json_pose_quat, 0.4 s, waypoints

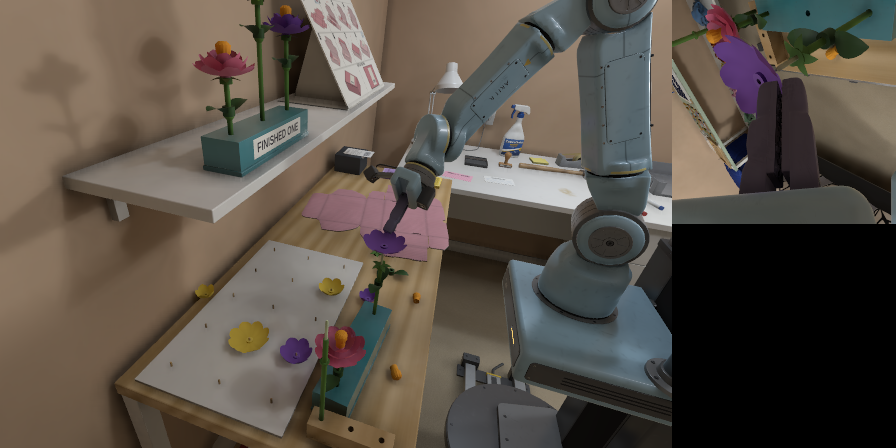R 460 187 215, 25 65 -71, -7 -72 -69, 1. Base. Camera 390 753 535, 25 -83 -50, -95 -32 6
{"arm": {"position": [0.460, 0.187, 0.215], "rotation": [0.364, -0.922, 0.079, -0.107], "gripper": 0.001}, "base": [0.000, 0.000, 0.000]}

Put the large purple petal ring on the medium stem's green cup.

{"arm": {"position": [0.462, 0.186, 0.208], "rotation": [0.359, -0.925, 0.076, -0.100], "gripper": 0.000}, "base": [0.000, 0.001, 0.000]}
